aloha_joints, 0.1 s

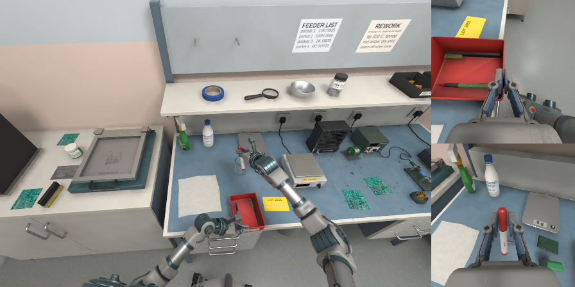R joints 53 18 -54 80 -142 42 15, 692 3 211, 71 51 -48, 59 -81 0, 19. L joints 1 10 -31 112 -137 63 -41, 372 -64 52, 26 -78 -57, -95 -32 0, 2. Torso joints 488. Base. Camera 66 14 931, 67 13 -74, 19 -98 0
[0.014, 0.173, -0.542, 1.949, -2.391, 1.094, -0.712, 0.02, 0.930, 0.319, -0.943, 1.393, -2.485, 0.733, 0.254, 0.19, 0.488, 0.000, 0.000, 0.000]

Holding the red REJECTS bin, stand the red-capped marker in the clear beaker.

[0.013, 0.173, -0.542, 1.950, -2.392, 1.095, -0.711, 0.00, 0.909, 0.290, -0.919, 1.296, -2.514, 0.501, 0.185, 0.00, 0.488, 0.000, 0.000, 0.000]
